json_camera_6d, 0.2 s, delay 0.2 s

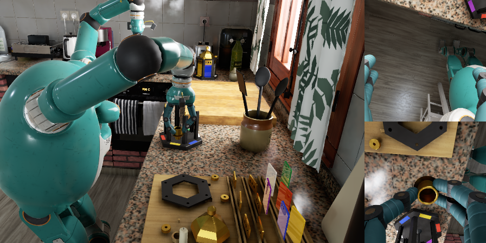R -11 23 982, -6 92 39, -99 -2 -12, 18, tips 0 -17 145, 12 18 146, -12 18 147. L -199 -306 1336, -3 92 40, 12 40 -91, 126, tips 0 75 145, 12 -74 147, -12 -74 147. Base. Camera 580, 3 -92 -40
{"right": {"position": [-0.011, 0.023, 0.982], "rotation": [0.100, 0.392, -0.914, -0.993, -0.017, -0.116], "gripper": 0.018, "thumb": [0.000, -0.017, 0.145], "index": [0.012, 0.018, 0.146], "middle": [-0.012, 0.018, 0.147]}, "left": {"position": [-0.199, -0.306, 1.336], "rotation": [0.992, -0.023, 0.126, 0.125, 0.396, -0.910], "gripper": 0.126, "thumb": [0.000, 0.075, 0.145], "index": [0.012, -0.074, 0.147], "middle": [-0.012, -0.074, 0.147]}, "base": [0.000, 0.000, 0.000]}

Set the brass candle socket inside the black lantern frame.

{"right": {"position": [-0.003, -0.051, 1.063], "rotation": [0.165, 0.394, -0.904, -0.984, 0.010, -0.175], "gripper": 0.003, "thumb": [0.000, -0.001, 0.139], "index": [0.012, 0.006, 0.143], "middle": [-0.012, 0.007, 0.143]}, "left": {"position": [-0.198, -0.306, 1.336], "rotation": [0.992, -0.023, 0.126, 0.125, 0.395, -0.910], "gripper": 0.126, "thumb": [0.000, 0.075, 0.145], "index": [0.012, -0.074, 0.147], "middle": [-0.012, -0.074, 0.147]}, "base": [0.000, 0.000, 0.000]}
